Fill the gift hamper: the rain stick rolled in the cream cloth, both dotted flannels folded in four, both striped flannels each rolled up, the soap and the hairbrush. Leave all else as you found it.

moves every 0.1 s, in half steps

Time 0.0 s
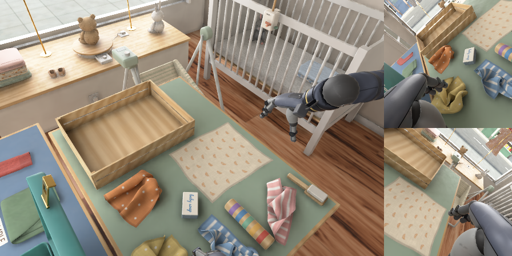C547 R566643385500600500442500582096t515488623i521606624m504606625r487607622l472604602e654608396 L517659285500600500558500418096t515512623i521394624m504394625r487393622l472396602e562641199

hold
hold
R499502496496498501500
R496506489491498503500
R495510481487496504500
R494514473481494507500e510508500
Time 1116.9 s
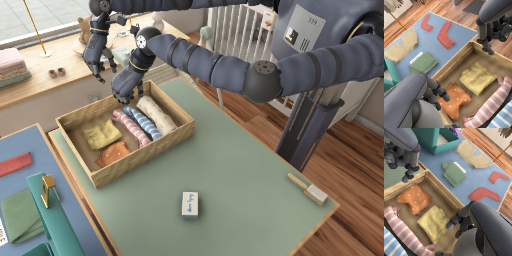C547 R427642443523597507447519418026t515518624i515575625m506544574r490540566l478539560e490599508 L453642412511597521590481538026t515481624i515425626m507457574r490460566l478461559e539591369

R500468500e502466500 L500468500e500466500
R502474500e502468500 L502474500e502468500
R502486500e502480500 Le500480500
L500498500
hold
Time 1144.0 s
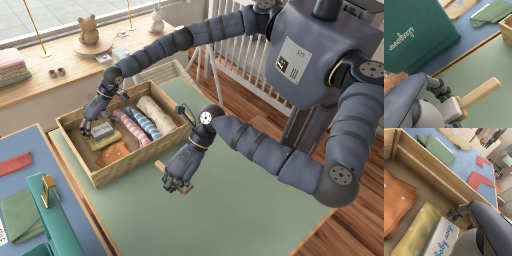C547 R414693425500600500423500436095t515492624i524601625m506601626r490540565l478539559e491633493 L493671354500600500570500571038t515480624i524428626m506428625r490457556l478458551e576622323

R500502500
hold
hold
hold
R502496500
R502490500
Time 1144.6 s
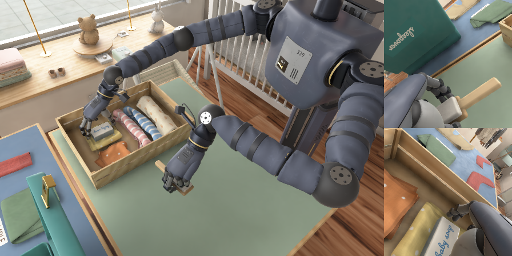C547 R415693425500600500423500436095t515492624i524601625m506601626r490540566l478539559e491633493 L493671354500600500570500571038t515480624i524428626m506428625r490457556l478458551e576622323

R500484502
R500480502500500502500
R500476500
R500472500
R500468500
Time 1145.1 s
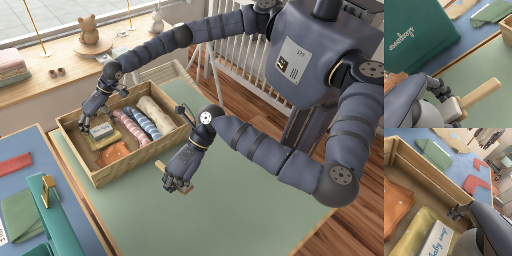C547 R414687425499600500423499436094t515492624i524601625m506601626r490540566l478539559e491631495 L493671354500600500570500571038t515480624i524428626m506428625r490457556l478458551e576622323

R502468502
R505464505
R506460511500498500500
R510456514500496500500e497476530
R515456519500496500500
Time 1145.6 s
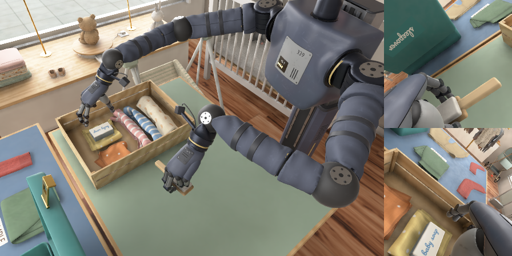C547 R416677427499600500424499435094t515492624i524601625m506601626r490540566l478539559e490627500 L493671354500600500570500571038t515480624i524428626m506428625r490457556l478458551e576622323

R519458521500496500500
R518460523500494498500
R520462526502492498500
R524462528502492498500
R527464533503492496500
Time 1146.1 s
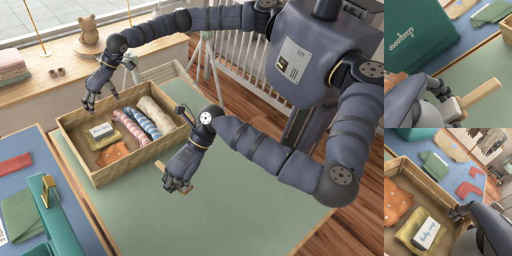C547 R422667434500600501428501430094t515492624i524601625m506601626r490540566l478539559e490623510 L493671354500600500570500571038t515480624i524428626m506428625r490457556l478458551e576622323

R531466535503492494500
R532470538505490495500
R531474535505490495500 Lt502487498
R524478528505492495500
R517484521503494496500
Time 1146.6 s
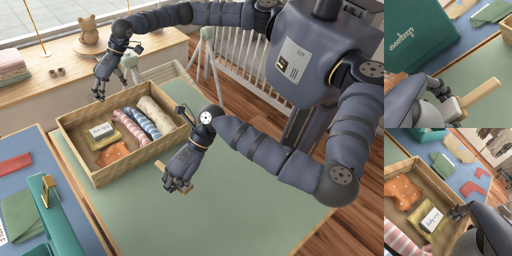C547 R429660443504600505434506425094t515492624i524601625m506601626r490540566l478539559e492620520 L493671354500600500570500571037t516480625i524428626m506428625r490457556l478458551e576622323

R508492511
hold
R502500498
hold
B500500499
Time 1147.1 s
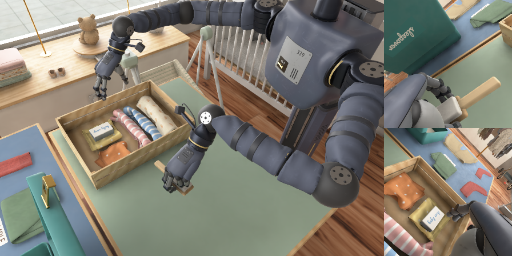C547 R430659444504600505435507424094t515492624i524601625m506601626r490540566l478539559e493619522 L493671354500600500570500571037t516480625i524428626m506428625r490457556l478458551e576622323

B500500489
B500500472
R499500506 L499500504 B500500454
L497498508 B500500443
R499500508 B500500441
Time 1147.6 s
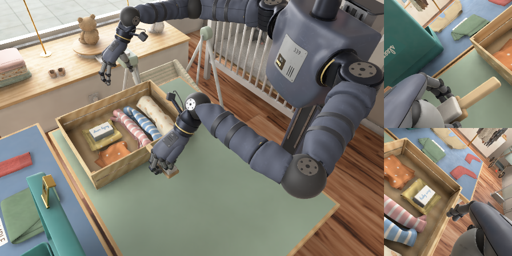C547 R431659469505600505425507434094t515492624i524601625m506601626r490540566l478539559e502619535 L480671372500600500579500561037t516480625i524428626m506428625r490457556l478458551e561622328

B500500448
B500500463
R501498494 B500500482
R501500492 L503500494
R499500492
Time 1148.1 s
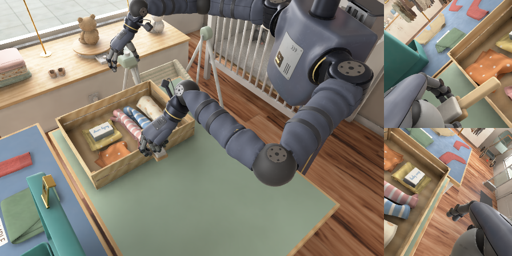C547 R433659485505600504419506441094t515492624i524601625m506601626r490540566l478539559e512619547 L474671384500600499585500553037t516480625i524428626m506428625r490457556l478458551e547622335

hold
L500500500
hold
Lt500488498
hold
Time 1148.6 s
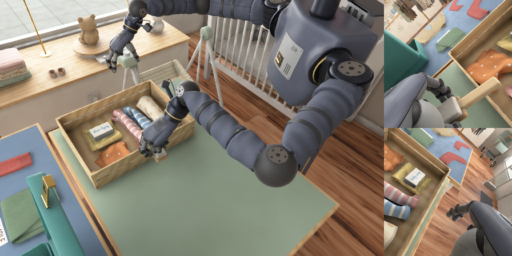C547 R433659485505600504419507441094t515492624i524601625m506601626r490540566l478539559e512619546 L474671383500600500585500553037t516480625i524428626m506428625r490457556l478458551e547622334

hold
L487500504
L472500508500498500500
L456498511500496500500
L445498513
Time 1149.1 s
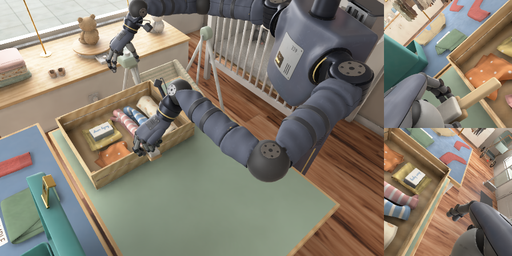C547 R433659485505600504419507441094t515492624i524601625m506601626r490540566l478539559e512619546 L467671385500600500584500555037t515480624i524428626m506428625r490457556l478458551e544623338

L437500516500496502500
L434500518500496502500
L437500516500496500500
L441500515500496500500e468490547
L445502515500496502500
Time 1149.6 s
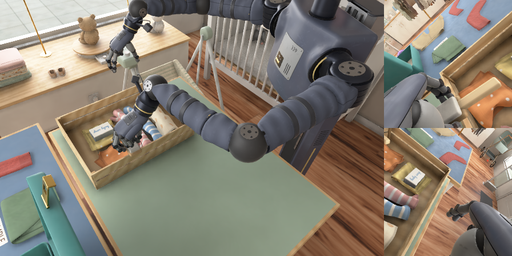C547 R433659485505600504419507441094t515492624i524601625m506601626r490540566l478539559e512619546 L450671389501600500582500558037t515480624i524428626m506428625r490457556l478458551e534622350

L449502514
L453502515500498502500
L455500513
L462502512
L466506511
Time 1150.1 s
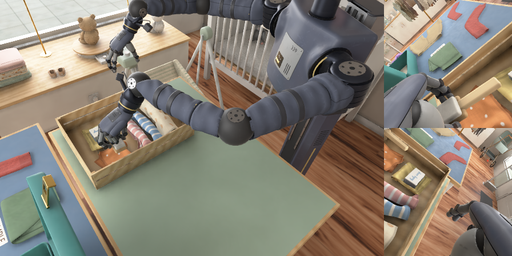C547 R433659485505600504419507441094t515492624i524601625m506601626r490540566l478539559e512619546 L438672392500600500581500559037t515480624i524428626m506428625r490457556l478458551e528622363

L470514511
L472522510
L476526508
L483524507
L489520506
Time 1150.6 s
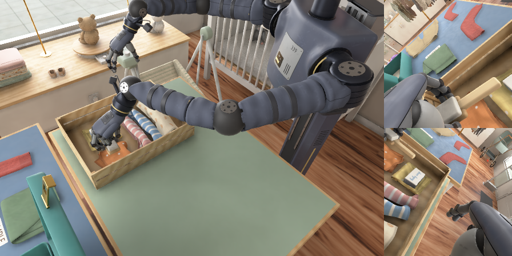C547 R433659485505600504419507441094t515492624i524601625m506601626r490540566l478539559e512619546 L432678394500600500581500559037t515480624i524428626m506428625r490457556l478458551e525623373

L493514503
L498508502
hold
hold
hold
L500504500
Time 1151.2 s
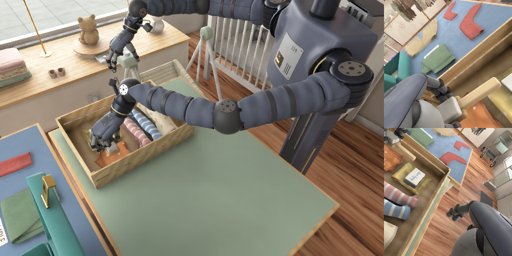C547 R433659485505600504419507441094t515492624i524601625m506601626r490540566l478539559e512619546 L431679395500600500581500559037t515480624i524428626m506428625r490457556l478458551e525624375

L500512500
L500520500
L500524498
L500526498
L500528500
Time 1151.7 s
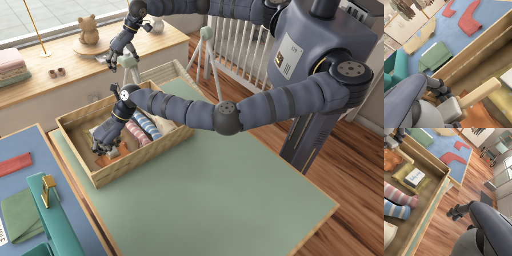C547 R433659485505600504419507441094t515492624i524601625m506601626r490540566l478539559e512619546 L431685394500600500581500559037t515480624i524428626m506428625r490457556l478458551e525627376

L500528500
L502526498
L502522498
L500518498t502488498i499507499
L500516500
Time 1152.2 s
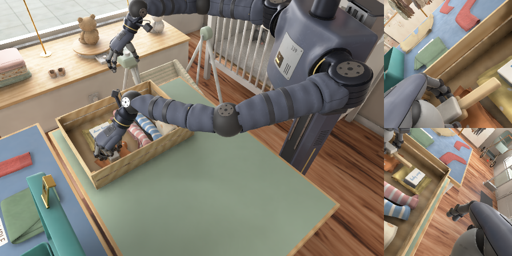C547 R433659485505600504419507441094t515492624i524601625m506601626r490540566l478539559e512619546 L431692394500600500581500559038t516480625i524428626m506428625r490457556l478458551e526630377

L500514500
L500512500
L500512500
L500510500
L500508500
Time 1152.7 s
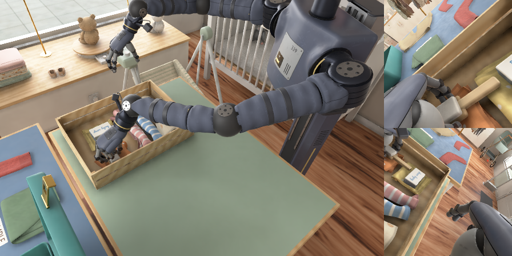C547 R433659485505600504419507441094t515492624i524601625m506601626r490540566l478539559e512619546 L431695394500600500581500559038t516480625i524428626m506428625r490457556l478458551e526632379

L500506500
hold
L502502500
hold
hold
Lt500488497
